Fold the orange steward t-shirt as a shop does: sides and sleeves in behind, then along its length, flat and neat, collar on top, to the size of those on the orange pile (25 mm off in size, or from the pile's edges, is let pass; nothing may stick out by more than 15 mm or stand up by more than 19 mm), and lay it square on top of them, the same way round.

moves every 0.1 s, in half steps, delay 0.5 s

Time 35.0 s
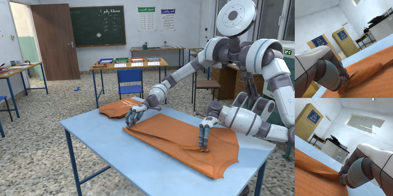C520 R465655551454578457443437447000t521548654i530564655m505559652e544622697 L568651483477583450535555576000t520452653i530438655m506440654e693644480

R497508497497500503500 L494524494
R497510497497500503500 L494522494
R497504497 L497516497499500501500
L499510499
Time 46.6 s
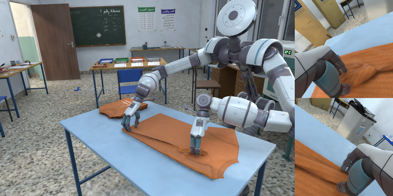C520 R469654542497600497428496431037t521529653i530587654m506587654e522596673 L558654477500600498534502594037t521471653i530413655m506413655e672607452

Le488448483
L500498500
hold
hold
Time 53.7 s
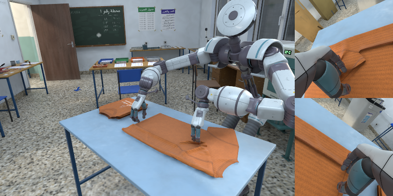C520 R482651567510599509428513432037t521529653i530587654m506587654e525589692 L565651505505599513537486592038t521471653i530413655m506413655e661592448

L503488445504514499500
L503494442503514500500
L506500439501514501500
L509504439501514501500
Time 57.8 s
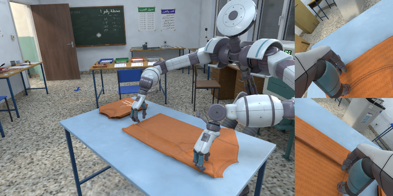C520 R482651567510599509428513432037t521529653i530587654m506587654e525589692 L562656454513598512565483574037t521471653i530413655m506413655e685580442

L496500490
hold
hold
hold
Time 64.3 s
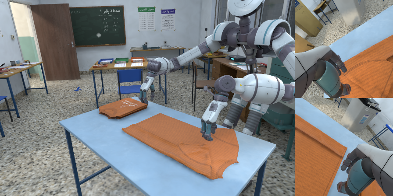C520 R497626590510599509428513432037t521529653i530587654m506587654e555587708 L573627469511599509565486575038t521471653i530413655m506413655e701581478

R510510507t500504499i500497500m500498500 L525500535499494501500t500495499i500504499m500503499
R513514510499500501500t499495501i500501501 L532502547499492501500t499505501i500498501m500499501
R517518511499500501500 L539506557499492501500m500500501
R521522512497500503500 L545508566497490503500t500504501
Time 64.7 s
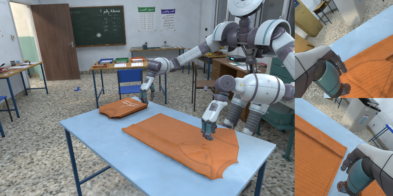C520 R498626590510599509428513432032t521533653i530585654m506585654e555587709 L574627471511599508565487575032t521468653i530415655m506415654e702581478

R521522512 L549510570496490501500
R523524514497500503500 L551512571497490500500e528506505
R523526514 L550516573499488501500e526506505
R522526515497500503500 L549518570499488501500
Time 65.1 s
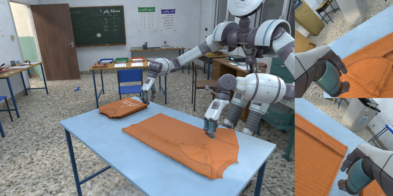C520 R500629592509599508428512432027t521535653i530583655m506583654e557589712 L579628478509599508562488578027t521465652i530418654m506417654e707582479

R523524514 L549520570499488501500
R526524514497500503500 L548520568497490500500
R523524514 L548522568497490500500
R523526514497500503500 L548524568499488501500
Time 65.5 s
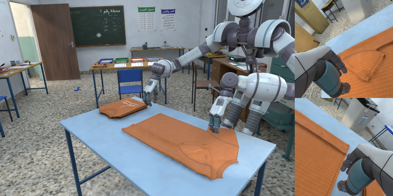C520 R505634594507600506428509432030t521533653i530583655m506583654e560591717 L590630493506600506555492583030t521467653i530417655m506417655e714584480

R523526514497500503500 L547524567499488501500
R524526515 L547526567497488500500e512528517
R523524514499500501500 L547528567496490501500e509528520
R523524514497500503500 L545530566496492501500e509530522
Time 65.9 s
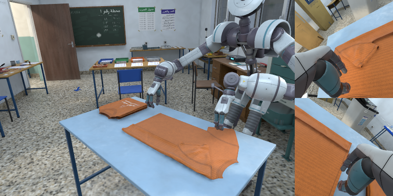C520 R509639597505600505427507432030t521533653i530583655m506583654e564593722 L599634505504600505550494587030t521467653i530417655m506417655e718588482

R524524512 L544536561496494501500e509534525
R521522512497500503500 L542538557496494499500e508534527
R519522512 L535538550497494500500e508534527
R516516510499500501500 L529534542497494500500e508528524
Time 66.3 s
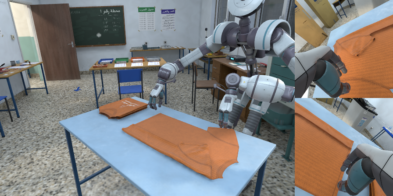C520 R514644600504600503427505431030t521533653i530583655m506583654e567594726 L608638519501600503542496591030t521467653i530417655m506417655e721593486

R511514508499500501500 L525528532497496500500
R507510504 L516520524
R506506503 L510514515
R504504501 L506508508500498500500
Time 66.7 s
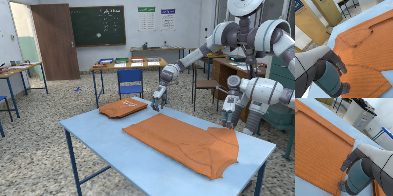C520 R518648602502600501427502431030t521533653i530583655m506583654e571596730 L617646531500600500538500593030t521467653i530417655m506417655e724600491

hold
hold
hold
R500502500 L499502499
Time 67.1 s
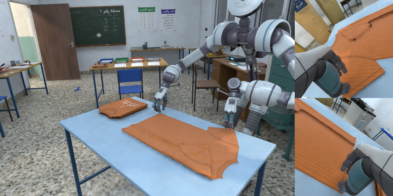C520 R520651603501600500427501431030t521533653i530583655m506583654e572596732 L621651537499600499536501593030t521467653i530417655m506417655e725603494

R500506500 L500506500
R499512499 L500510500
R499516499 L500516500
R497520500 L499518499
R497522500 L500520500
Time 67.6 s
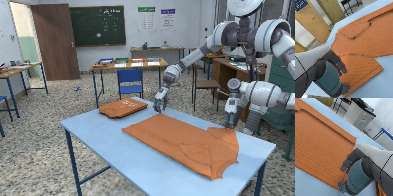C520 R520651603501600500427501431030t521533653i530583655m506583654e573596732 L622651537499600499535501594030t521467653i530417655m506417655e725604495

R497522497 L500520500
R500518497 L500518500
R499514499 L500514500
R500510500 L500510500
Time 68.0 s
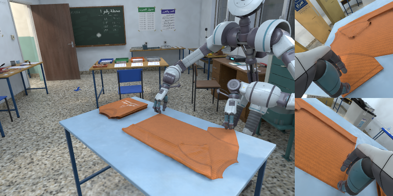C520 R520654603501600501427501431030t521533653i530583655m506583654e573597732 L621654537499600499535501594030t521467653i530417655m506417655e725604495

R500508500 L501508501
R500508500 L500506500
R500508500 L500506500
R500508500
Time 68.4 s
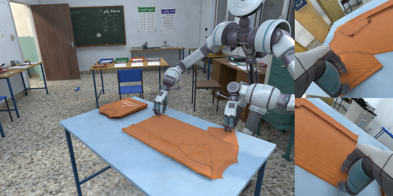C520 R520658603501600501427501431030t521533653i530583655m506583654e574599731 L621657537499600499535501594030t521467653i530417655m506417655e726605496

R500508500 L500506500
hold
Rm500501501
Ri500501500 Lm500500499
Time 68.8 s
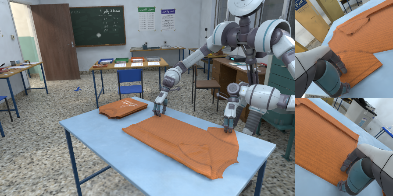C520 R520659603501600500427501431030t521533653i530583655m506583654e574599731 L621659537499600499535501594030t521467653i530417655m506417655e727605497

Ri499502500
hold
Li499499500
Rm499501501 Lt500501500
hold
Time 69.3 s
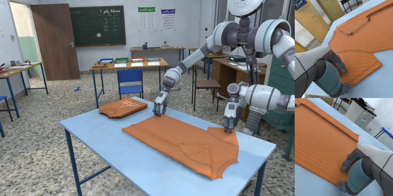C520 R520659603500600500427500431030t521533653i529583654m506583654e575600731 L621659537499600499535501594030t521467653i530416655m506417654e727605497

Ri501502501
Lt500501501m500500501
Li501500500
Rt500501500i500501500m501500500 Lt500502501
R500508500500500500500t500505500i500497500m500496500 L500506497t500498500i500504500m500503500
R499508499499500501500t500506500i500495500m500495500 L497506494501500499500t500495500i500505500m500505500
R499506496499500501500t500505500m500495500 L498506493i500505500m500505500
R497506497t500505500i500495500m500495500 L497504492t500495500i500505500m500505500
R497508497t500505500i500495500m500495500 L498504493t500495500i500505500m500505500
R497508497t500505500i500495500m500495500 L498506493t500495500i500505500m500505500
R497506497t500505500i500495500m500495500 L497506494t500495500i500505500m500505500
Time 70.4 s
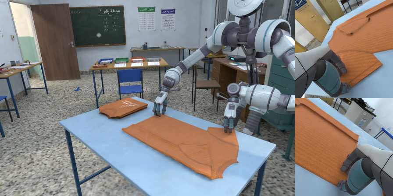C520 R519659603499600499427498431022t521537653i530580655m506579655e575600731 L621659537500600500535500594024t521465653i530420655m506420655e727605496

R496506496t500506500i500495500m500495500 L497506494t500494500i500505500m500505500
R496508496t500506500i500495500m500495500 L497506492t500494500i500506500m500505500
R496508496t500506500i500495500m500495500 L497506492t501494500i500506500m500506500
R496508499t500506500i500495500m500495500 L497506492t501494500i500506500m500506500
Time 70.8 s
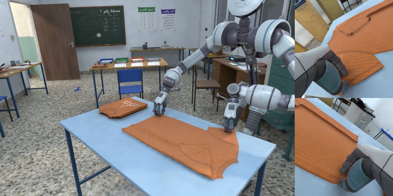C520 R519659602499600499427498431011t521542654i530574655m506573655e575600731 L621659536500600500535500594014t521460654i530426655m506426655e727604496

R494508497t500507499i500495500m500494500 L498506493t501493500i500506500m500506500
Rt500507499i500494500m500494500 L498506493t501496499i500507499m500506499
Rt500506498i500496499m500498499 Lt501487496i500509497m500505498
R500508500t502523493i500487495m501494497 Lt503472490i499518493m501509496
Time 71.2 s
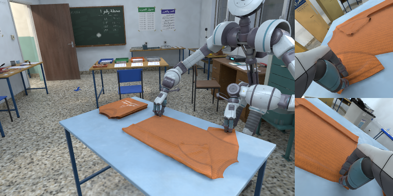C520 R518659601499600499427498431001t521547654i530568655m506568655e574600729 L620659535500600500535500594003t521455654i530432655m506432655e727604496

R500508500500500500500t504537485i499479490m501490494 Lt505458482i498526488m501512494
Rt505545479i498473487m501486493 L499504499t506456479i498528486m501512493
R499506501
R499506501m502490494 Li498528486m501512493
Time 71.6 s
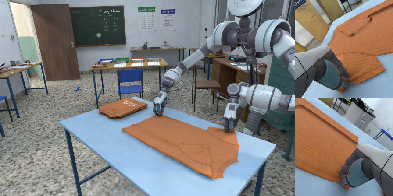C520 R517659600499600499427498431000t521546655i530566656m505564655e574601729 L620659534500600500535500594000t521455655i530436655m506438655e727604495

Ri498471486
Rt505543479 Lt506457480
hold
Rm501490494
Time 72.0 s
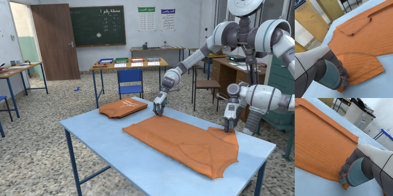C520 R517659600499600499427498431000t521550654i530566656m504559653e574601729 L620659534500600500535500594000t521452654i530436655m506438654e727604495

hold
Rm502491495
hold
hold
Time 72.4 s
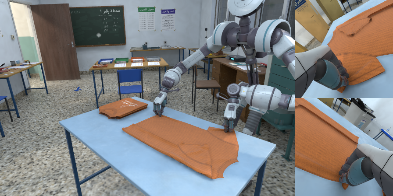C520 R517659600499600499427498431000t521550654i530567656m506560653e574601729 L620659534500600500535500594000t520452654i530436655m504439654e727604495

R499506501501500499500 L501502499
R499504501 L500496497500500497500
R497500500504500496500 L499486499501500496500
R497496500506500494500 L494472497503502494500
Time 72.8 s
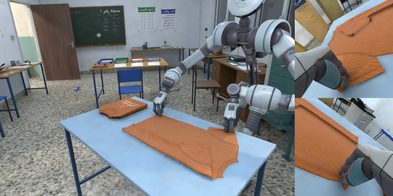C520 R517659600499600499427498431000t521550654i530567656m505559653e574601729 L620659534500600500535500594000t520452654i530436655m504439654e727604495

R494490497507500493500 L493458496505502491500
R496486496508500491500 L488446489507504490500
R493482493510500490500 L483438483508506489500
R493482493511500488500 L478438479508508489500e466476475
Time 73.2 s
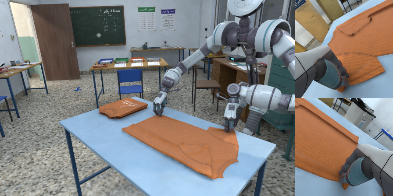C520 R517659600500600500428500431000t521550654i530567656m505559653e574600729 L620658534501600500535500594000t520451654i530436655m504439654e726604495

R491482492512500487500 L471438475510508487500
R488480489512500487500 L467440468510510487500
R486480486511500488500 L461444465510514487500
R486482486513500490500 L460448461511516488500
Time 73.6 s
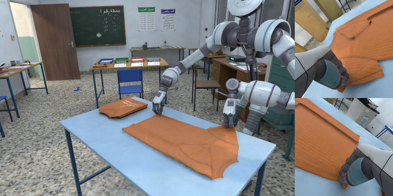C520 R517656600505600505428507431000t521550654i530567656m505559653e570599725 L618648532507600504537494593000t520451654i530435655m504439654e722601493

R486484486513502490500 L455452457512516487500
R484484485511500488500 L452456454512516487500e456454468
R484488485511500488500 L447462452512518487500e453444463
R483488483510500490500 L447468449511518488500e456446468
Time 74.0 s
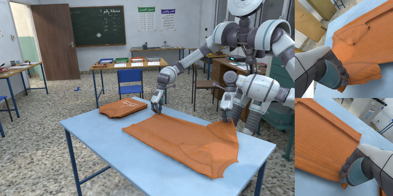C520 R515652598515598513429520432000t521551654i530567656m505559653e565597718 L611634526518598510544483588000t520451654i530435655m504439654e715597488

R484490485510500490500 L447476452513518490500e458450474
R486492486510500490500 L452482454513516490500e463456478
R487492488507500493500 L461488463510514493500e469470486
R491498492506500494500 L471496472506510494500
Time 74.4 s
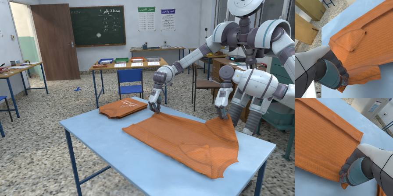C520 R512649595522595521431531435000t521551654i530567656m505560653e560595709 L602625517528595515552472580000t520451654i530435655m504439654e706589482

R494496494 L483498483503506497500
R497498497501500499500 L490496490501504499500
hold
R500500500
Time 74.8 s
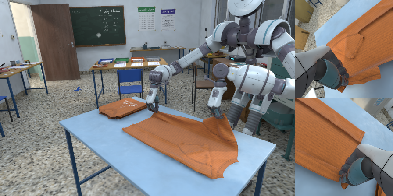C520 R510648593528592526433538436000t521551654i530567656m505560653e557594701 L594622509536591518558463573000t520451654i530435655m504439654e698580478

hold
hold
hold
hold
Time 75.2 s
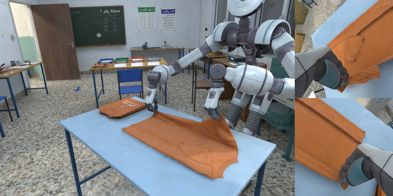C520 R509647592529592527434540437000t521551654i530567656m505560653e556593699 L592622507539590518560461570000t520451654i530435655m504439654e695580478

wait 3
R500500500501500499500 L497500497501500499500
R499500499 L494500494501502499500
R496500496503500497500 L487500488503504497500
R493500493504500496500 L481500482506508497500
R490498490506500494500 L470502474508510494500
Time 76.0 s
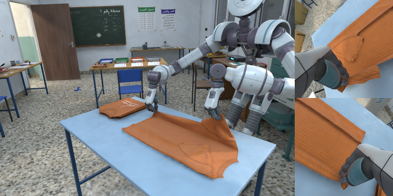C520 R509647592529592527434540437000t521551654i530567656m505560653e556593699 L592622507538591518560461570000t520451654i530435655m504439654e695580478

R487498488507500493500 L461504465510514493500
R486502486510500493500 L454510458511516491500
R484502485511500491500 L451514453513518490500
R486504483510500490500 L450520454513518490500
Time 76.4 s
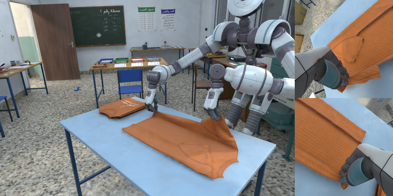C520 R508647592531591529434542438000t521551654i530567656m505560653e556593697 L590622505541589519561458567000t520451654i530435655m504439654e693580478

R486504486510500490500 L454524456511516491500
R486506486510500490500 L457530458511516491500
R486506489510500490500 L460534461511516491500
R487508488510500490500 L463540464511514491500
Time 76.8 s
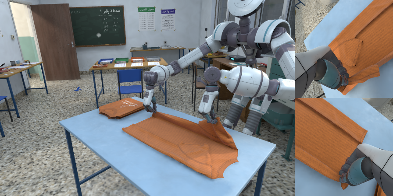C520 R506647589536587534437549440000t521551654i530567656m505560653e553591689 L581623497549585521565449557000t520451654i530435655m504439654e685579479

R488512489510500490500 L465544467510512493500
R490514490511500491500 L470548471510512493500e452498518
R490514490511500491500 L473550474511510494500e454498519
R493514493510500490500 L478554479511508494500e455504521
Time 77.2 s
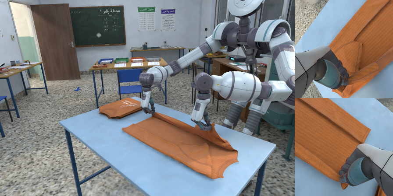C520 R503648587543581540441559444000t521551654i530567656m505560653e551589680 L572629488558578522566439543000t520450654i530435656m504439654e674580482

R493516493508500491500 L483556483511506494500
R494516497508500491500m502490494 L487554488508506494500
R496514496507500493500 L490548490507504496500
R499512499506500494500 L494540494506502497500
